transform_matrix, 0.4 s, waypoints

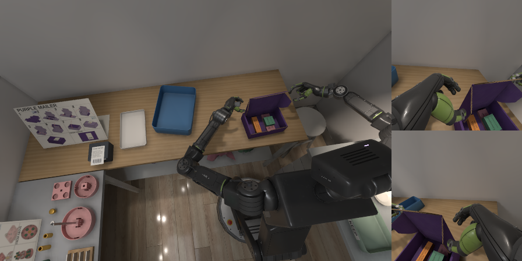R 569 -230 200, -9 78 -61, 99 12 0, 42, tips 15 18 124, 24 75 125, 6 75 125, -10 40 66, -21 40 59. L 545 82 199, 2 -79 -62, -100 -4 2, 42, tips 15 -18 125, 24 -75 126, 6 -75 125, -10 -40 66, -21 -39 59. Base. Camera 7 397 1130, 41 -3 -91, -14 -99 -3
right matrix: -0.073 0.993 -0.089 0.569 0.611 0.115 0.784 -0.230 0.789 0.002 -0.615 0.200; gripper: 0.042; thumb: 0.015 0.018 0.124; index: 0.024 0.075 0.125; middle: 0.006 0.075 0.125; ring: -0.010 0.040 0.066; little: -0.021 0.040 0.059
left matrix: 0.042 -0.999 0.023 0.545 -0.618 -0.044 -0.785 0.082 0.785 0.019 -0.619 0.199; gripper: 0.042; thumb: 0.015 -0.018 0.125; index: 0.024 -0.075 0.126; middle: 0.006 -0.075 0.125; ring: -0.010 -0.040 0.066; little: -0.021 -0.039 0.059
base: 0.000 0.000 0.000

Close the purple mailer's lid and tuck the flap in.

right matrix: -0.082 0.992 -0.095 0.586 0.609 0.125 0.783 -0.207 0.789 0.006 -0.615 0.191; gripper: 0.041
left matrix: 0.032 -0.999 0.018 0.565 -0.617 -0.033 -0.786 0.061 0.786 0.014 -0.618 0.189; thumb: 0.016 -0.019 0.124; index: 0.024 -0.074 0.125; middle: 0.006 -0.075 0.126; little: -0.021 -0.040 0.059
base: -0.001 0.000 0.000
